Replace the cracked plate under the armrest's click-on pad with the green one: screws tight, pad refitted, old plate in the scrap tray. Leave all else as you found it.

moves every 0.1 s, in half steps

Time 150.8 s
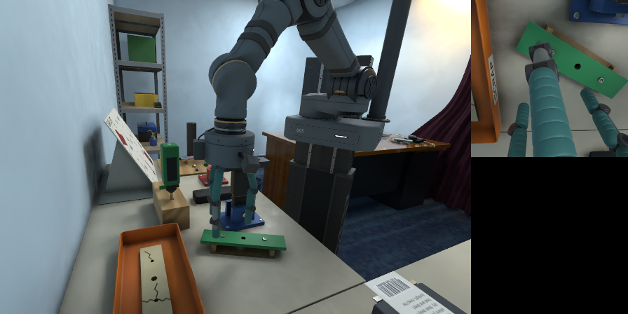C516 R497569361499600500535500594086e531452385

R553512536501466498500
R549516534501466498500
R535522525501472498500
R518526514501480498500
R507518505503488499500
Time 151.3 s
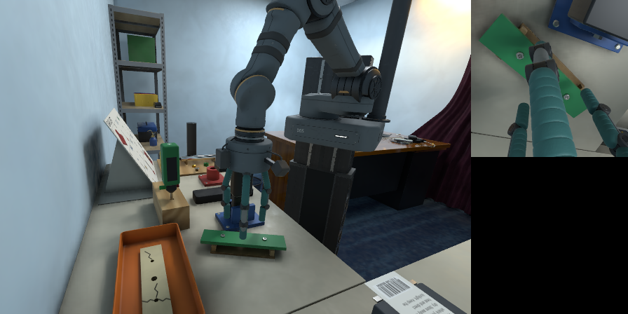C516 R507575369500600500506500600086e535451387

R502506501
R502500501500500500500
hold
hold
R500518500500502500500
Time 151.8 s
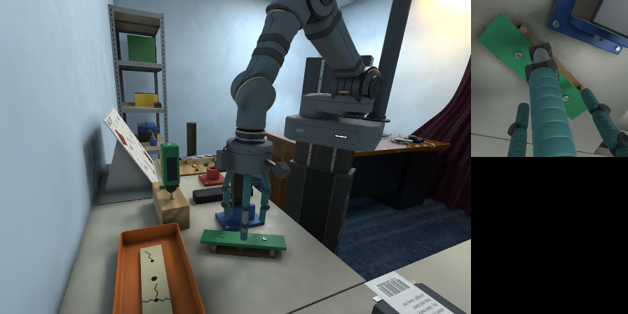C516 R508575369500600500505500600086e535451387

R501534503500504500491
R501536503
R500532500
R500518500
hold
